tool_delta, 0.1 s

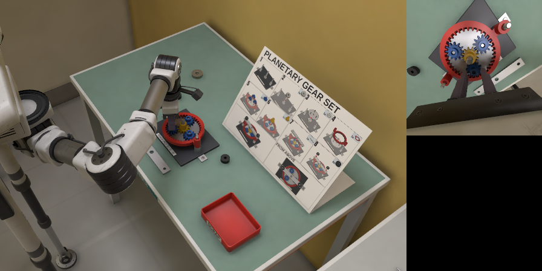R -96 996 916, 0 100 0, 8 0 -100, 30. Base. Camera 1932, 0 76 65, 100 0 0

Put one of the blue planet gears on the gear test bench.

R500499504500500500500
